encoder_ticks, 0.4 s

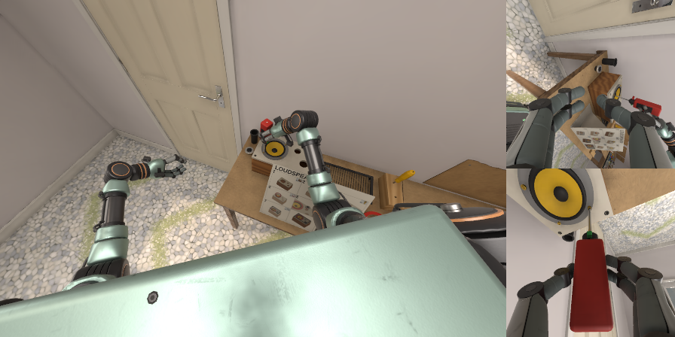R joints 17 5 96 26 -77 -120, 627 -189 1092, 56 34 -76, -53 85 -1, 35, tips 0 -26 145, 12 26 146, -12 26 146. L joints 12 19 81 66 -70 111, 577 209 1031, 41 -68 -61, 32 -52 79, 17, tips 0 17 145, 12 -16 147, -12 -17 147. Torso joints 924. Base. Camera 121 -14 1670, 50 -11 -86, -21 -98 0
2238,2110,3141,2339,1176,687,35,0,-26,145,12,26,146,-12,26,146,2184,2264,2972,2804,1247,3315,17,0,17,145,12,-16,147,-12,-17,147,924,0,0,2048

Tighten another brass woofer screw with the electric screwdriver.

2248,2112,3164,2336,1148,701,20,0,11,126,12,-3,135,-12,-3,134,2184,2265,2973,2804,1247,3315,16,0,18,145,12,-16,147,-12,-16,147,925,0,0,2048
